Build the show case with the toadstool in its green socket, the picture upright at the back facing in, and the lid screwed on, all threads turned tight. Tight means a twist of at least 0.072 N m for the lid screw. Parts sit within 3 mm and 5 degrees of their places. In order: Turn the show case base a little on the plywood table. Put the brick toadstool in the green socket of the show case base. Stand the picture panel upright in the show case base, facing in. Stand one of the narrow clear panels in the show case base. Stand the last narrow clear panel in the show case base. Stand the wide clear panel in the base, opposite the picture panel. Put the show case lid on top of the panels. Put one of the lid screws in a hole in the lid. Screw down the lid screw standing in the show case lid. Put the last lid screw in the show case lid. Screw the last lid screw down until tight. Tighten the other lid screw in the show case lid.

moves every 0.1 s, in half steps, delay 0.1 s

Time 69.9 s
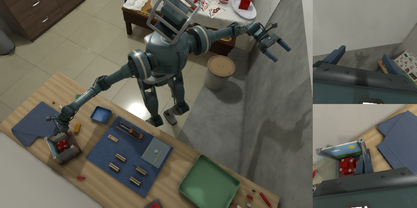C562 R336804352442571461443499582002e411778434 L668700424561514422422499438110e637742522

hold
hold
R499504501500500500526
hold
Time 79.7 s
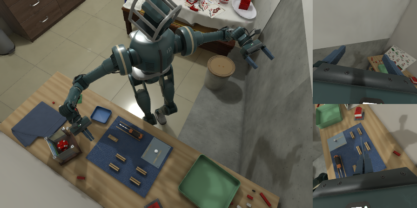C562 R400772336547571448425501434002e368766434 L633700408549514414413499450110e615742509

B474469468
B477472471
B480476476
B484480481
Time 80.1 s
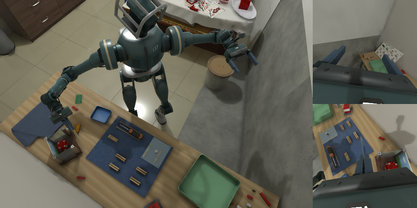C562 R371772350542571444420501441002e350766450 L610700400541514410409499458110e602742503

B489486486
B494493492
hold
hold
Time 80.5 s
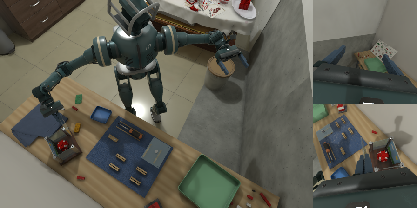C562 R361772357540571442417501444002e345766455 L601700398538514409408499462110e598742502

hold
hold
hold
hold
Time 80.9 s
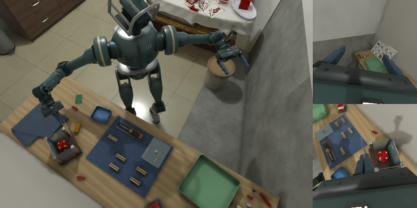C562 R361772357540571442417501444002e345766455 L602700398538514409408499462110e599742502

hold
R499504486
R500508470
R499510459
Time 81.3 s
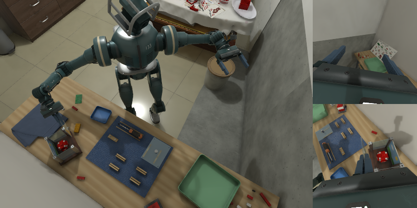C562 R361773354540571443418501443002e344765453 L601700398538514409408499462110e598742502

R497510455
R499510459497500500500
R498512469
R500514482
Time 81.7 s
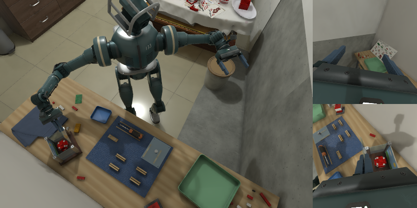C562 R361776345540571442418501443002e343762448 L601700398538514409408499462110e598742502

R499516492
R500514497
R500514500
R500514500
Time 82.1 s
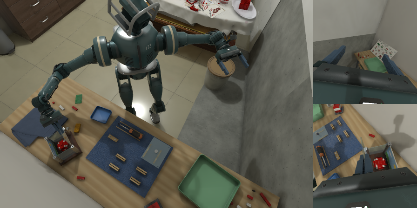C562 R361779344540571442418500443002e344762447 L601700398538514409408499462110e598742502

R500512500
R500508500
hold
hold
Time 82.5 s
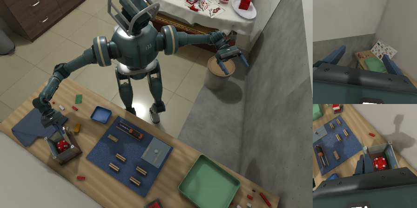C562 R361780344540571442418500443002e344763448 L601700398538514409408499462110e598742502

R500516500
R500534500
R500550500
R500558500
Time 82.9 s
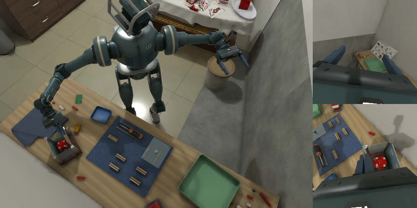C562 R361787344540571442418501443002e345765449 L601700398538514409408499462110e598742502

R500562500
R500560500
R499556499
R499548499
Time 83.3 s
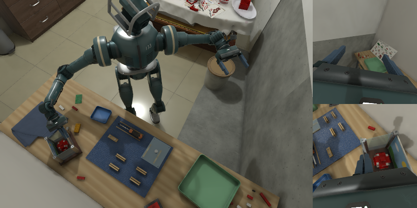C562 R361800344541571442418501443002e347769450 L601700398538514409408499462110e598742502

R499536499
R499526499
hold
hold
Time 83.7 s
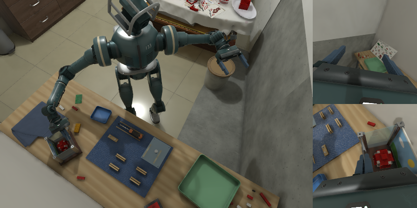C562 R361805344541571442418500443003e348771450 L602700398538514409408499462110e598742502

hold
R499502499500500500526
hold
R500502500
hold
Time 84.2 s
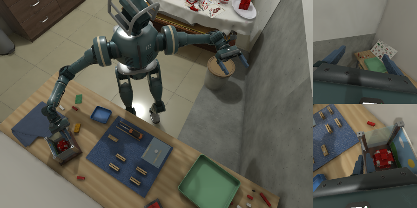C562 R361805344541571442418500443019e348771450 L601700398538514409408499462110e598742502

hold
hold
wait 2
R500482500500500500514
R501460501
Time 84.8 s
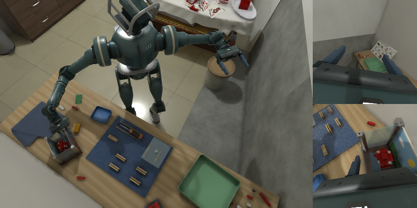C562 R361805344541571442418501443029e348771450 L602700398538514409408499462110e598742502

R508444499500498500500
R521442497500496500500
R539452495500492500500
R558466492500488500500e497490479
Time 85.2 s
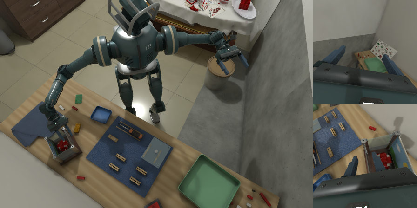C562 R364794344542571443419500442042e346767449 L601700398538514409408499462110e598742502

R575486491500484500500e501496474
R587498489500482500500e504498471
R597506490500480500500e506500466
R606510489500478500500e513504458
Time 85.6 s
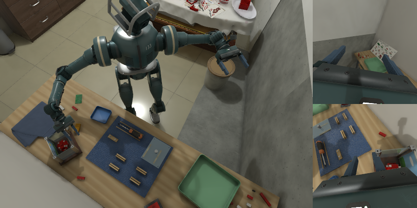C562 R381791342548571448426500432042e346766442 L601700398538514409408499462110e598742502

R606516489500478500500e520510453
R605518487500478500500e528518450
R604520488501478499500e535526448
R604520488501478499500e544530448
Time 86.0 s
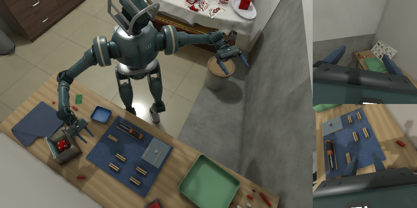C562 R403794339556571457439500421042e352769432 L601700398538514409408499462110e598742502

R604520488499478499500e549532447
R605518487499478499500e555530447
R604520488500478500500e559528448
R604518488500478500500
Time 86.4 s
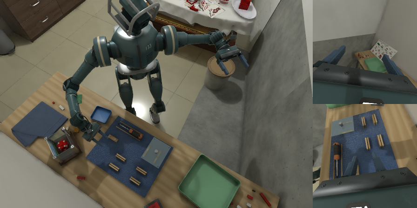C562 R426798336562571467453501412042e364776421 L601700398538514409408499462110e598742502

R604520488500478500500
R604518488499478499500
R604518488499478499500
R604518488500478500500
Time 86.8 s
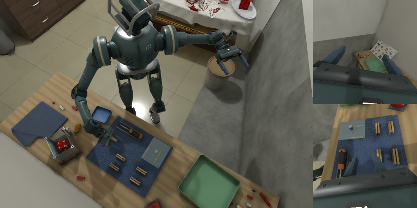C562 R449802334567570478468500405042e378779410 L601700398538514409408499462110e598742502

R605518487500478500500
R603518487500478500500
R590516489500482500500e582496465
R580514491500484500500
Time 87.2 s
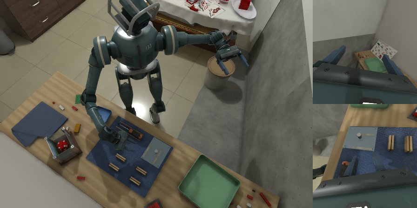C562 R471806331570571489484500401042e396778400 L602700398538514409408499462110e598742502

R566514492499486499500
R556516494499488499500
R541520496500492500500
R528522495500496500500
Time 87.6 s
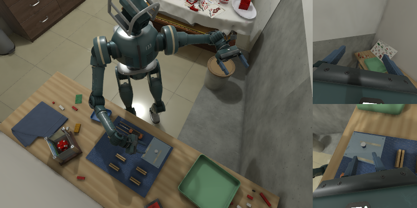C562 R485809330571570496494500400042e407776396 L601700398538514409408499462110e598742502

R514516496500498500500
hold
hold
hold
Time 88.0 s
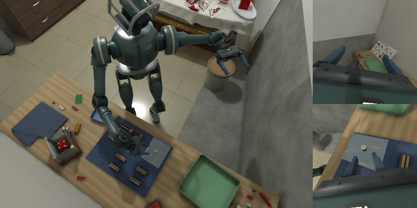C562 R487812329571570497496500400042e410775396 L601700398538514409408499462110e598742502

R514508502500498500500
R533514502
R547526501499498501500
R548534500
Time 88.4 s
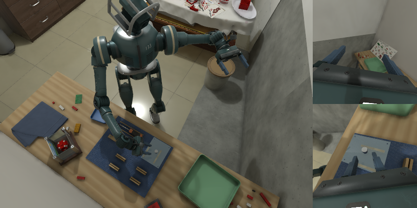C562 R493815330571571498497500400042e415775395 L602700398538514409408499462110e598742502

R541536499
R531530498500500500500
R523522499
R516516500
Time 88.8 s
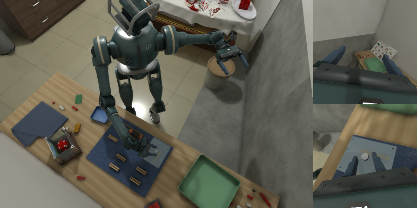C562 R500822330570571498498500400042e423773395 L602700398538514409408499462110e598742502

R508508499
R503504500
R500500500
hold
R499500501500500500460
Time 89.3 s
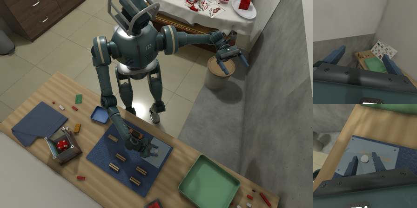C562 R502823330571571498498500400042e424773395 L601700398538514409408499462110e598742502

R500500500500500500460
R500500500500500500463
hold
hold
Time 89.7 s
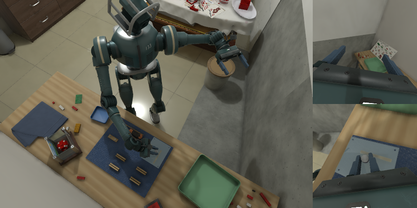C562 R502823330570571498498500400021e424773395 L601700398538514409408499462110e598742502

hold
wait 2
R499492499
R499482499
R500472500
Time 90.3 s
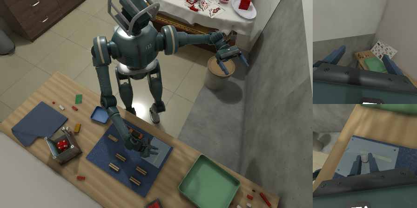C562 R501821330570571498498499400021e423773394 L602700398538514409408499462110e598742502

R501464501
R500448500
R500436500
R500442500
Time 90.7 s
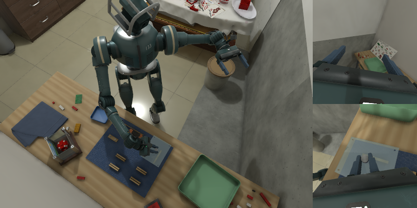C562 R501811330570571498497499400021e420771393 L601700398538514409408499462110e598742502

R500456500
R500476500
hold
hold
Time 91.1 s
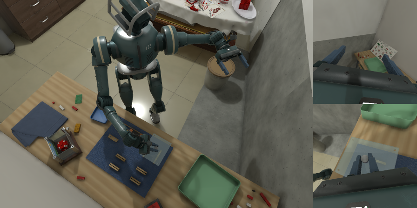C562 R501805330570571498498499400021e419770392 L602700398538514409408499462110e598742502

hold
R500500500
R497500500
R480496501500506500500e484516509
R459492501500516500500
R432488504500528500500
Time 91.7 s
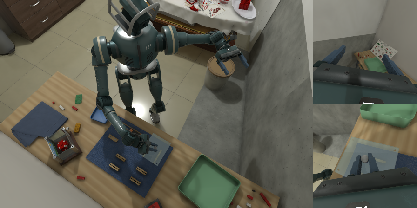C562 R497804330570571494492500400021e415773394 L602700398538514409408499462110e598742502

R411486507500534500500
R399484509500538500500
R396482509501540499500
R394480508501542499500e416520546
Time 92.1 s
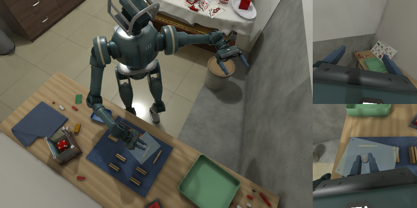C562 R477801331566571475465500406021e394780402 L601700398538514409408499462110e598742502

R394480508501542501500e423514547
R393482509501542501500e426506547
R393482509500542500500e429500550
R391482508500542500500e434498551
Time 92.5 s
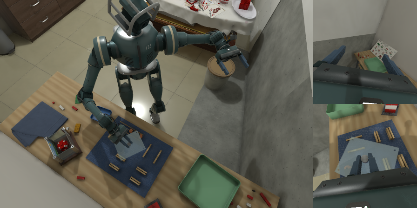C562 R454797333555571456437500422021e378782413 L602700398538514409408499462110e598742502

R391482508500542500500
R390482509500542500500
R392482511500540500500
R390482509500542500500
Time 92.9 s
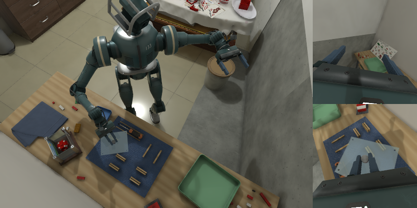C562 R430793335539571441417500445021e365779424 L601700398538514409408499462110e598742502

R390482509500542500500
R389482511501542501500
R389484511501542501500e469488544
R387486512500542500500
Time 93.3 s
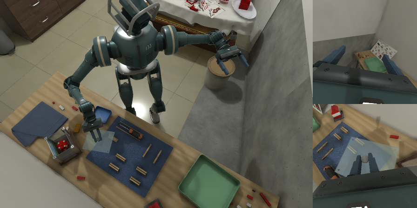C562 R406790337519571432404500473021e356776433 L601700398538514409408499462110e598742502

R387490512500544500500
R387490512500544500500
R387492512500542500500
R386492514500542500500
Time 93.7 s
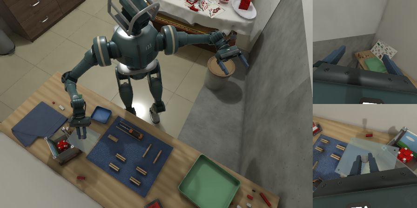C562 R382788340498571429400501504021e352774442 L602700398538514409408499462110e598742502

R388494515501544501500
R390494515501542501500
R399494515500538500500
R420496512500530500500
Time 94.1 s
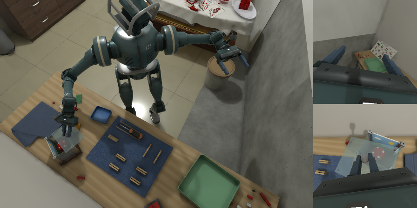C562 R359786344477571434406501534021e351774447 L601700398538514409408499462110e598742502

R445496508500522500500
R472498505500512500500
hold
hold
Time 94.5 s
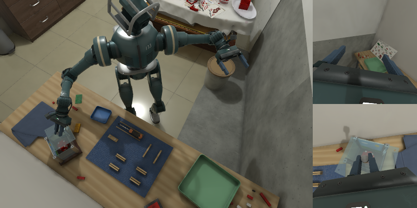C562 R351786345470571437410501543021e351775447 L601700398538514409408499462110e598742502

hold
hold
hold
R503500500
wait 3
R492508485
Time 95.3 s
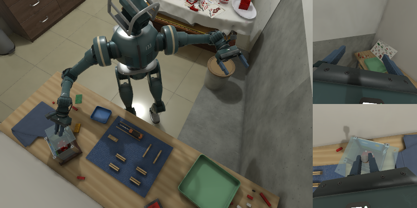C562 R352786345470571436410501543021e351775447 L601700398538514409408499462110e598742502

R485516468
R482520460
R484520464
R489522477
